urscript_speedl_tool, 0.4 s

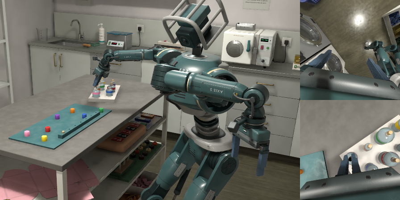R -310 604 2068, -40 90 18, 41 0 91, 10. L 312 503 943, 0 100 0, -39 0 92, 110. Base. Camera 706, 1 32 95, 100 -4 0

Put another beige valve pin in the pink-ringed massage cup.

speedl(in_tool([-0.012, 0.000, 0.024, 0.00, 0.00, 0.00]), a=5) # right
rq_move(255) # right
speedl(in_tool([0.000, 0.000, 0.000, 0.00, 0.00, 0.00]), a=5) # left
rq_move(0) # left
set_base([0.000, 0.000, 0.000])
